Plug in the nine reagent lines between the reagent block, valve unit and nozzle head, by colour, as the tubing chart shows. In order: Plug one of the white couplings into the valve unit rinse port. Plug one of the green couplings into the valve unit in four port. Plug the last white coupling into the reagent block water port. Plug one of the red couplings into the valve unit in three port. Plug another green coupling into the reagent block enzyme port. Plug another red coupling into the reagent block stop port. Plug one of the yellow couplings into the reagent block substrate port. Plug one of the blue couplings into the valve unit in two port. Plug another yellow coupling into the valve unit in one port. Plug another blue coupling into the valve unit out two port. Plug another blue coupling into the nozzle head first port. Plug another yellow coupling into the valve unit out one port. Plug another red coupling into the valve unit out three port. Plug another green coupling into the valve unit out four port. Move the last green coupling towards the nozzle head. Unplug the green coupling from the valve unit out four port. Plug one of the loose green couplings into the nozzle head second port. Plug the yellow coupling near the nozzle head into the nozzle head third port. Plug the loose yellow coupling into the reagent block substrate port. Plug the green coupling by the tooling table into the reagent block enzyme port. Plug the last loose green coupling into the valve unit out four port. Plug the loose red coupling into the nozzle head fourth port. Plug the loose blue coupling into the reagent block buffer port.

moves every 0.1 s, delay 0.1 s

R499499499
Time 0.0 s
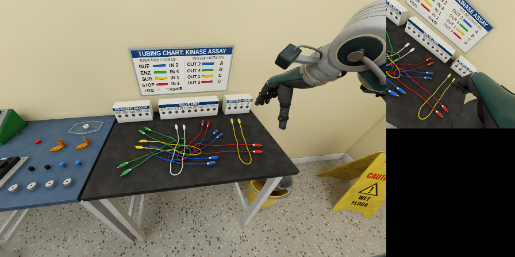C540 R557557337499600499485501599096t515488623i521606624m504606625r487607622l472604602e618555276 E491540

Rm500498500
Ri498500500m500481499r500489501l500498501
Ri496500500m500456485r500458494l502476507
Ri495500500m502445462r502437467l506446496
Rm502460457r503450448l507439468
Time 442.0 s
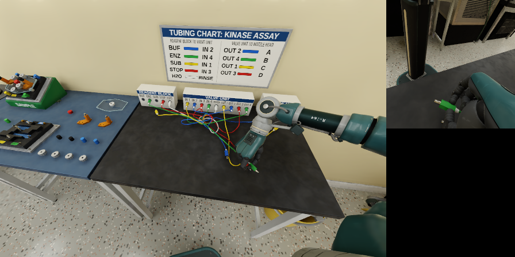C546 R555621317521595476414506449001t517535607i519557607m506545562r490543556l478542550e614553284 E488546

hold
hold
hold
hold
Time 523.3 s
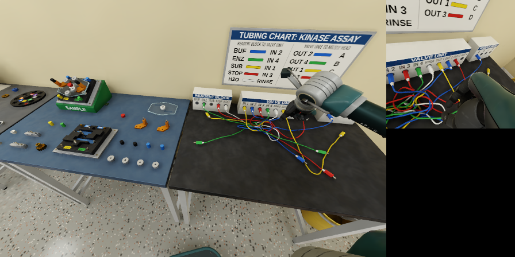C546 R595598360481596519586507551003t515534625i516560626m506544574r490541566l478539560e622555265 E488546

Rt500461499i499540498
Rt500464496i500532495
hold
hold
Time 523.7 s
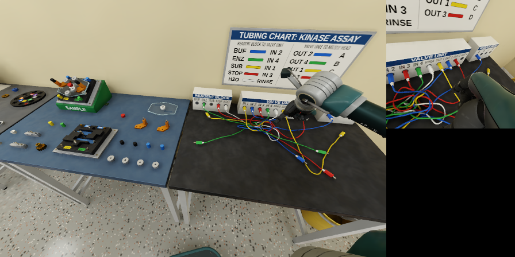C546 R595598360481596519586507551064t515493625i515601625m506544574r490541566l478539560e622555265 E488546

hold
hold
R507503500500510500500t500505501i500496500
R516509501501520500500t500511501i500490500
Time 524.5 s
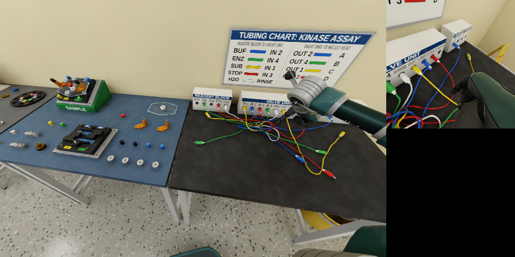C546 R607607363492596527600507504045t515505623i515587623m506544574r490541566l478539560e620555273 E488546

R508508500500512499500t501510484i501490484
R502502498t501509489i501491491
Rt501511495i501490497
Rt501510499i502489500
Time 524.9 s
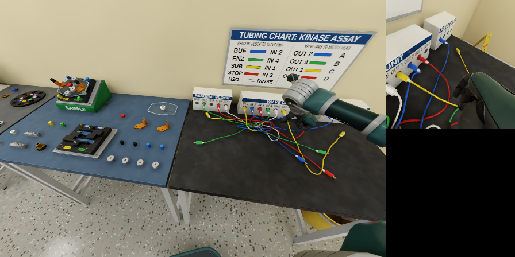C546 R609609363496596528600506493024t517519607i517573608m506544574r490541566l478539560e619555275 E488546

Rt501510499i501495500
Ri500496500 B499497500
Rt499498499i500497498l501500499 B497492500
Rt499494500i500499500l501500500 B495484500
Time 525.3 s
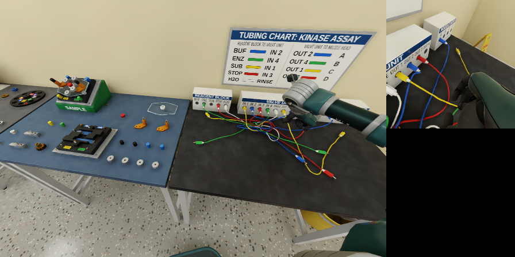C546 R609609363496596528600506494011t517528606i517566607m506543574r490541566l479539560e619555275 E488546

Rt500500501i500499500 B493477499
Ri500499501 B491470499
R500500499t501504500 B489465498
Rt501504498i501495498l500500499 B487460499
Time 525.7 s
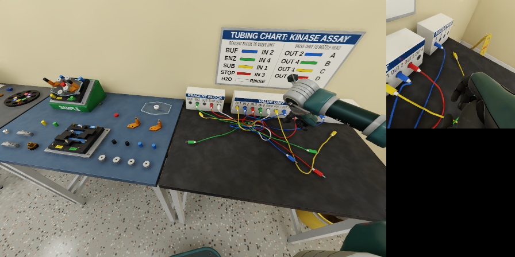C546 R610609363496596528600506493011t517528607i518565608m506543574r490541566l479539560e619555275 E488546

Rt500500499i500499500l499500500 B486457499
Rt500502499i500497499l500500499 B486455499
Rt500500501i500502501l500500501 B486454498
B485453498
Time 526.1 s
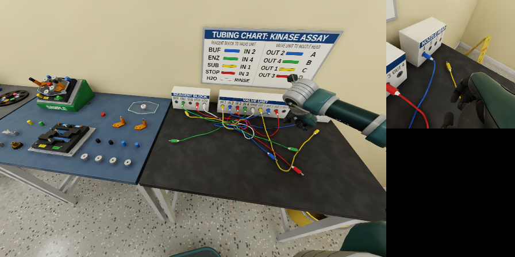C546 R609609363496596528600506494008t517530606i518563607m506543574r490541566l479539559e619555275 E488546

Ri500502501 B485454498
B486457499
Rl500500499 B488460499
B489464499
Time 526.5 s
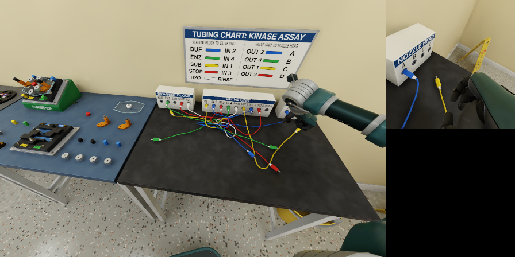C546 R609609363496596528600506494009t518530607i518565608m506543574r490541566l479539560e618555276 E488546

B491469499
B492475499
B494482499
B496489500
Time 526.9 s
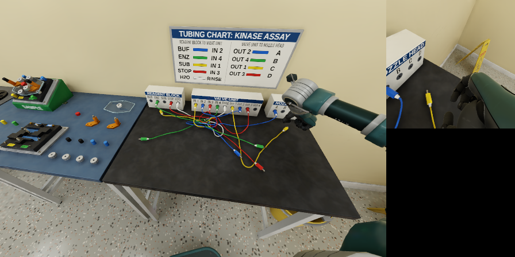C546 R609609363496596528600506494009t518530607i518565608m506543574r490541566l478539559e618555275 E488546

hold
hold
hold
hold
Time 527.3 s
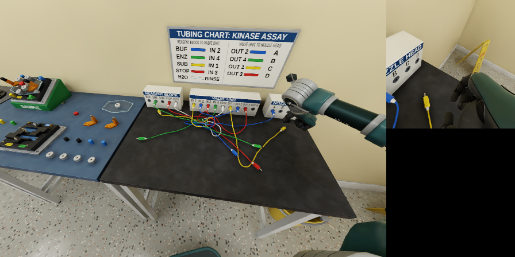C546 R609609363496596528600506494009t518530607i518565608m506543574r490541566l478539559e619555275 E488546

hold
R492498497500509500500
R481497495501519500500
R470498494501529500500
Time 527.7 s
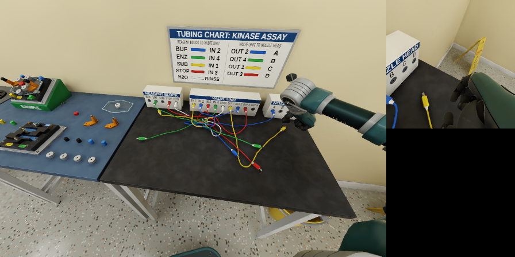C546 R606609362499596528598506481009t518530607i518565608m506543574r490541566l478539559e617555280 E488546

R464499493501536500500
R461502492500541500500
R460505491500543500500
R459508490500543500500
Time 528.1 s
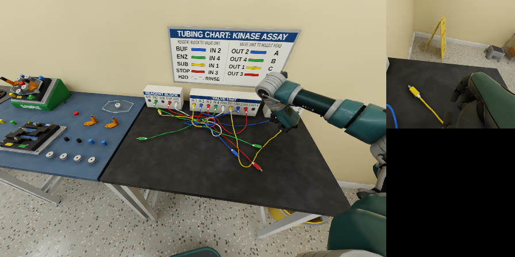C546 R591610359515596525572507431009t518529607i518565608m506543574r490541566l478539559e606555296 E488546

R460509491500543499500e467480533
R460512491500544499500e467480529
R460515491500544499500e468484525
R462518492500542500500e474494519
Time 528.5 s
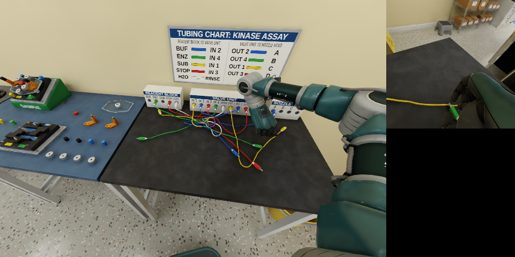C546 R575615355529595511517506402009t518529607i518565608m506543574r490541566l478539559e593547308 E488546

R466518493501538500500e482505514
R473516494500530500500
R481511496500521501500
R490506497500511501500
